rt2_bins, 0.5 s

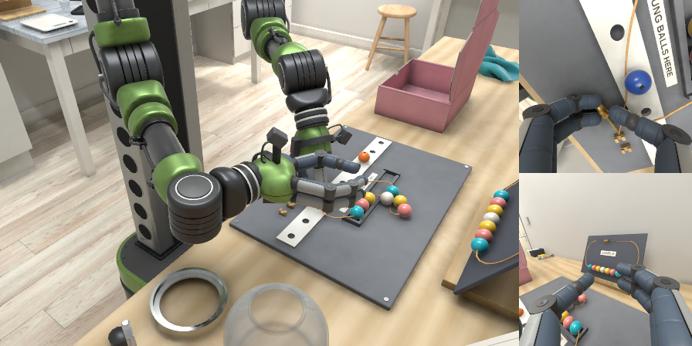R 613 -233 151, 81 59 -1, 59 -81 0, 30, tips 0 -24 146, 12 23 147, -12 23 147. L 487 -142 1, -3 -5 -100, 86 -51 0, 8, tips 0 13 129, 12 -14 131, -12 -12 131. Base. Camera 805 -717 523, -49 65 -59, 80 60 0

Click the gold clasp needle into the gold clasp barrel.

0 128 128 128 128 128 128 195 128 128 128 128 128 128 128 128 128 129 126 128 128 127 128 255 128 128 128 128 132 126 128 129 128 128 128 128
